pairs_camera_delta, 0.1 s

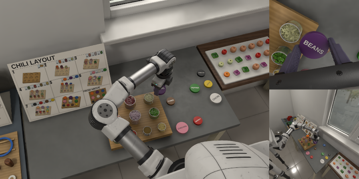R 121 -6 1273, -3 54 84, 55 -70 46, 58. Base. Camera 1165, 3 -54 -84

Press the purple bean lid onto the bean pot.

position x=-54 y=+7 z=-22 rotation rx=-0.3 ry=-0.1 rz=+0.0 grip=-10 | base forward=+0 left=+0 turn_left=+0.0
